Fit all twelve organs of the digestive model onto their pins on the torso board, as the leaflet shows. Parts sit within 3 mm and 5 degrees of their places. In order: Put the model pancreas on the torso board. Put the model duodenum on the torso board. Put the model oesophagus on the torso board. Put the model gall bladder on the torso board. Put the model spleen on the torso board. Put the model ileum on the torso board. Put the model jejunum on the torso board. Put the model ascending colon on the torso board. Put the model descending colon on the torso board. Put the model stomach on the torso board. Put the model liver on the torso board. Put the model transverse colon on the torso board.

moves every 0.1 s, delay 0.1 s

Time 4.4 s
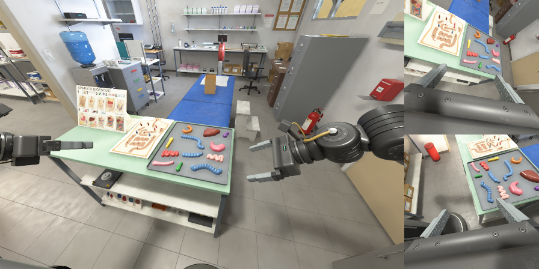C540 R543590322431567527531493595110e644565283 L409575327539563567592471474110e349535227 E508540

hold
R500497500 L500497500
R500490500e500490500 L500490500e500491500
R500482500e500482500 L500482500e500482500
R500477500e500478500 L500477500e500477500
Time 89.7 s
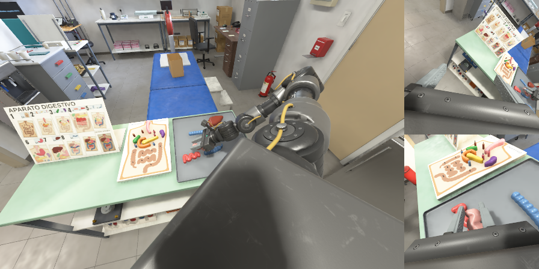C549 R487645357422562509512500599033e591564365 L371571202464563569571471564110e424532099 E450549

R448499488500498500500e452515519
R447500487e448515517
R448499489500499500500
R448500489500498500500
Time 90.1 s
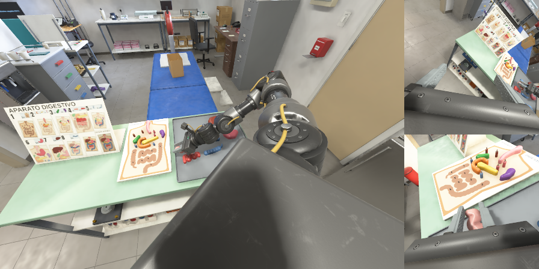C549 R465645353422562507509500600033e570571373 L371571202464563569571471564110e424532099 E450549

R448500489
R448499488500499500500
R447499488500498500500
R448500489
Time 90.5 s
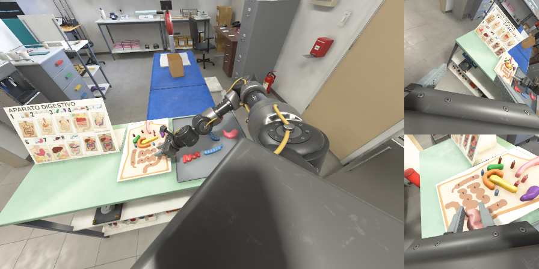C549 R443645348421561505507500600033e547575376 L371571202464563569571471564110e424532099 E450549

R449500489500499499500e445500496
R459503490501499499500e454500494
R470506493
R486510497
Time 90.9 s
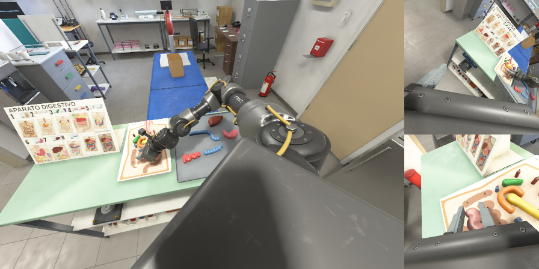C549 R422646343422562503504500600033e526576375 L371572202464563569571471564110e424532099 E450549

R496511499
R501508500
hold
hold
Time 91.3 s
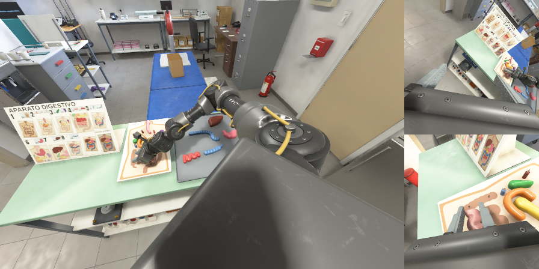C549 R418650342422562504504500600033e521579373 L371571202464563569571471564110e424532099 E450549

hold
R499500500500498500500
R498501500499496501500
R498503500
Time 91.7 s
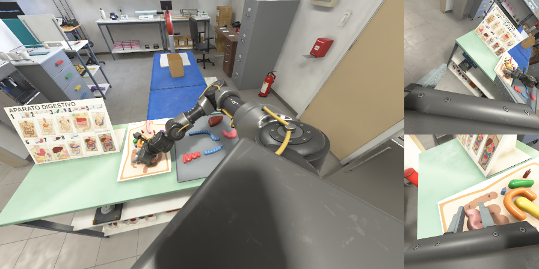C549 R418650342422562503503500600033e522579373 L371572202464563569571471564110e424532099 E450549

R500505500500498500500
R500505500
R500505500
R500505500
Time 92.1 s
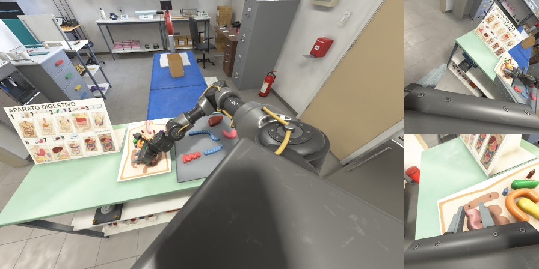C549 R418652342421562500500500600033e522580373 L371571202464563569571471564110e424532099 E450549

R500506500
R500507500
R501508499500500500490
R503508498499500499490
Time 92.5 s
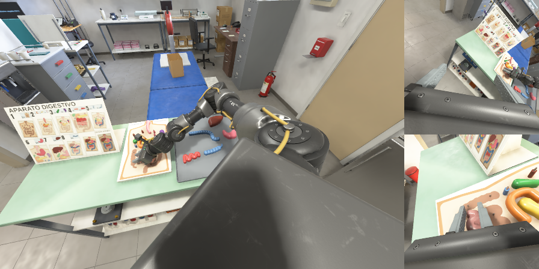C549 R417654343421561500500500600027e521582373 L371572202464563569571471564110e424532099 E450549

R501500500500500500490
R501500500500500500490
hold
hold
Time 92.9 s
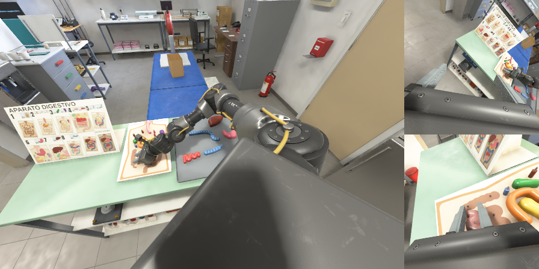C549 R417654343420560500500500600027e522583372 L371572202464563569571471564110e424532099 E450549

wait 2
R501499500
R501497500
R501495500
R500493500
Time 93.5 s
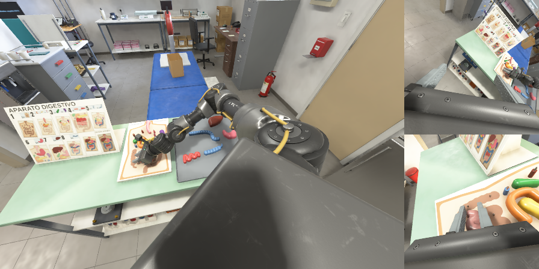C549 R417654343420560500500500600027e522582372 L371572202464563569571471564110e424532099 E450549

R500493500
R500496500
hold
R500500500500500500490
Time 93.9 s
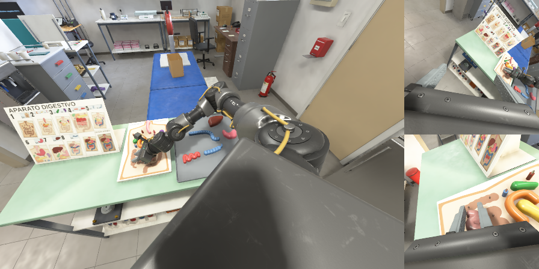C549 R417651343420560500500500600025e522581373 L371571202464563569571471564110e424532099 E450549

R500500500500500500483
hold
hold
R500489500
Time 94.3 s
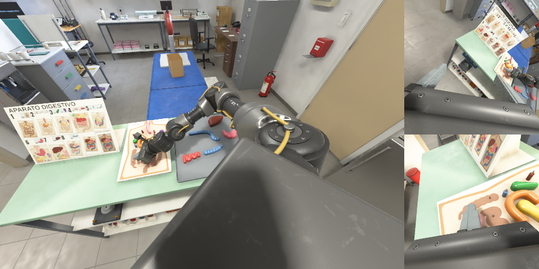C549 R417651343420560500500500600000e522581373 L371571202464563569571471564110e424532099 E450549

R501476500500500500540
R505461500500500499540
R512454500500500497540
R525459500500500493540
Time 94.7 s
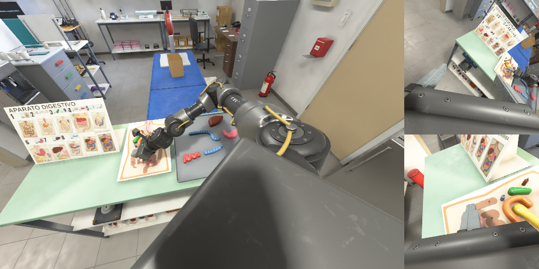C549 R418643343421561500500500600003e523576375 L371572202464563569571471564110e424532099 E450549

R539472501500500489540e516459508
R542487501500500488540
R537497501500500489540
R528502500500500491539
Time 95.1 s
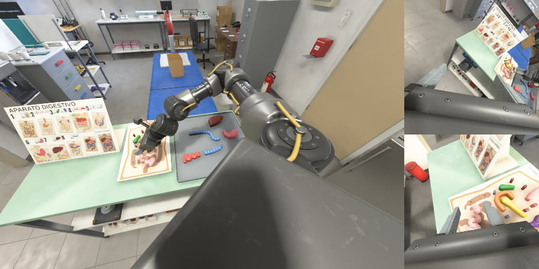C549 R431630343428570500500500600061e530560378 L371572202464563569571471564110e424532099 E450549

R520502500500500494500
R511502500500500496500
hold
R501500500
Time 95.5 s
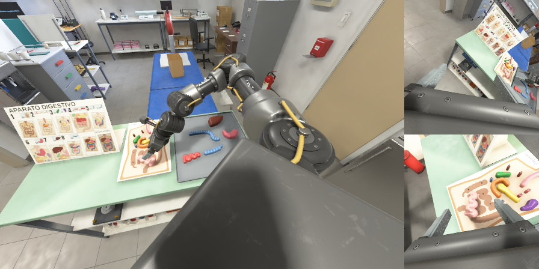C549 R440630343435576501500500600100e533557379 L371572202464563569571471564110e424532099 E450549

hold
R500500500500500500466
R499501499500502502500
R498503497500504505500
R497508496500507508500
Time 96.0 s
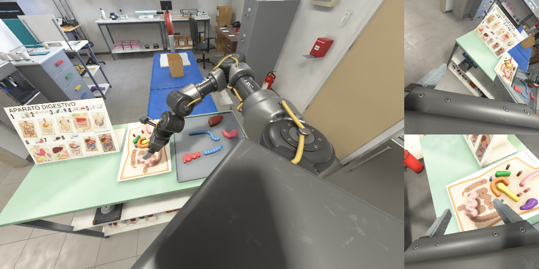C549 R440630343435576501501500600090e533557379 L371572202464563569571471564110e424532099 E450549

R497511495500510510500
R497514495501511510500
R496516495502511510500
R497516495502509509500
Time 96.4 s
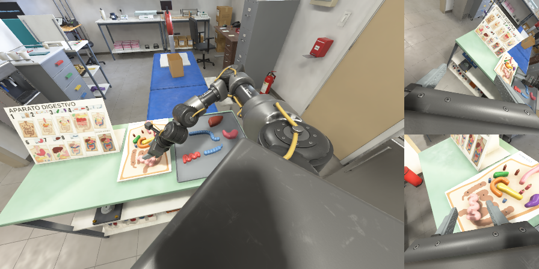C549 R439635341427567510514500599066e535568378 L371572202464563569571471564110e424532099 E450549

R499516497501507508500
R499514499501505506500e507531491
R500512500501503503500
R499507500501502502500
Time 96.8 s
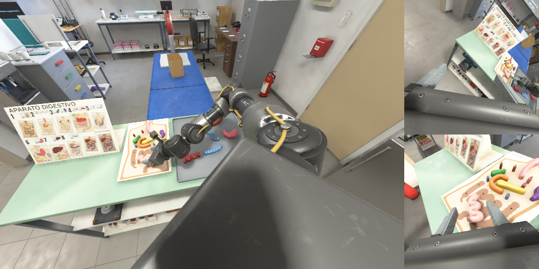C549 R438641339422559520525500597066e538583374 L371572202464563569571471564110e424532099 E450549

hold
hold
hold
R501508499501499500500
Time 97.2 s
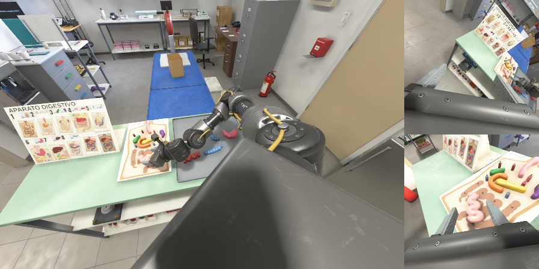C549 R438643339421558522527500596066e538586373 L371572202464563569571471564110e424532099 E450549

R500516499502499500500
R500520499
R500520500
R500515500
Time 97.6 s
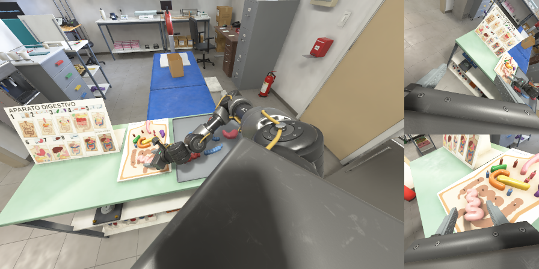C549 R437649339421557522526498597066e538591372 L371571202464563569571471564110e424532099 E450549

R500510500
R500505500
hold
hold
